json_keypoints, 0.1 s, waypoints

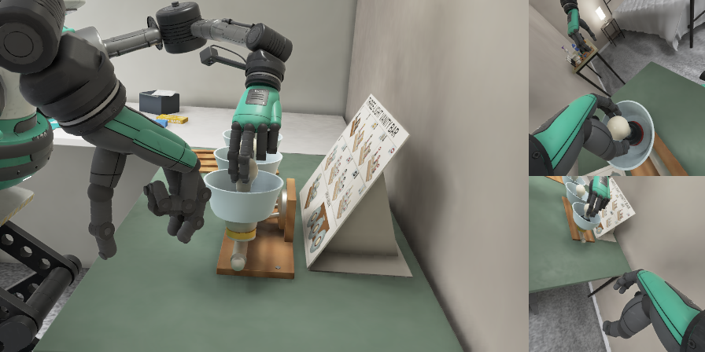R 424 -441 232, 1 -1 -100, 74 67 0, 62, tips 14 8 124, 23 85 125, 6 85 126, -10 40 66, -22 39 60. L 500 -41 181, -1 1 -100, 12 99 1, 47, tips 15 -16 124, 24 -77 126, 6 -78 125, -10 -40 64, -22 -40 58. Base. Camera 534 -945 457, 0 95 -30, 100 2 6
{"right": {"points": [423.6, -439.8, 351.9, 394.0, -468.5, 232.1, 454.5, -413.7, 231.8], "thumb": [14.4, 8.4, 124.4], "index": [23.4, 84.8, 125.3], "middle": [6.0, 85.2, 125.8], "ring": [-10.1, 40.5, 65.8], "little": [-21.6, 39.1, 59.7]}, "left": {"points": [501.1, -41.9, 300.8, 504.2, -8.0, 181.0, 496.2, -74.1, 180.6], "thumb": [15.1, -16.1, 124.3], "index": [24.0, -77.4, 125.5], "middle": [6.5, -78.2, 125.2], "ring": [-9.7, -40.5, 64.4], "little": [-21.8, -39.7, 57.9]}, "base": [0.0, 0.0, 0.000]}

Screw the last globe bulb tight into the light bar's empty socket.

{"right": {"points": [423.3, -439.6, 352.9, 394.0, -468.8, 233.0, 454.9, -413.3, 232.9], "thumb": [14.5, 8.5, 124.4], "index": [23.4, 85.0, 125.3], "middle": [6.0, 85.4, 125.8], "ring": [-10.2, 40.8, 65.2], "little": [-20.6, 39.4, 59.9]}, "left": {"points": [500.2, -41.0, 300.7, 482.6, -12.2, 180.8, 515.8, -70.5, 180.6], "thumb": [14.8, -16.0, 124.4], "index": [24.0, -77.1, 125.5], "ring": [-9.7, -40.4, 65.1], "little": [-21.6, -39.7, 58.4]}, "base": [0.0, -0.1, -0.001]}
